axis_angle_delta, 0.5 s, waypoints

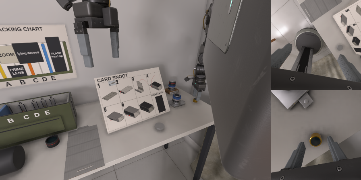R 89 -670 39, 0 0 -100, 36 -93 0, 53. L 384 -49 425, 0 0 -100, 0 -100 0, 110. Base. Camera 160 239 492, 37 -82 -43, -91 -40 -3

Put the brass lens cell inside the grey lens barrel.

right position: 0.0 0.0 -1.5; rotation: -1.00 -0.05 -0.05 0.1; gripper: 4.4
left position: 0.0 0.0 0.0; rotation: 0.01 1.00 0.00 0.1
base: 0.0 0.0 0.0
